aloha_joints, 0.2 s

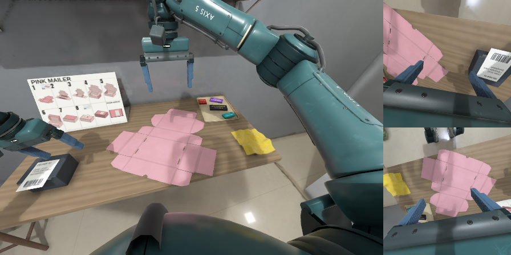R joints 105 13 -74 70 -82 113 -120, 497 -51 354, 0 0 -100, 0 100 0, 110. L joints 62 67 -50 102 90 -91 28, 470 324 184, 16 -25 -96, 9 97 -24, 110. Torso joints 379. Base. Head -14 41. Camera 111 -21 515, 73 -19 -66, -25 -97 0
[1.090, 1.161, -0.874, 1.785, 1.567, -1.580, 0.485, 1.00, 1.837, 0.227, -1.286, 1.216, -1.433, 1.979, -2.087, 1.00, 0.379, 0.000, 0.000, 0.000, -0.249, 0.720]

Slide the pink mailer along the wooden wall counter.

[1.232, 1.073, -1.004, 1.786, 1.509, -1.600, 0.505, 1.00, 1.836, 0.228, -1.286, 1.217, -1.433, 1.978, -2.086, 1.00, 0.379, 0.000, 0.000, 0.000, -0.247, 0.721]
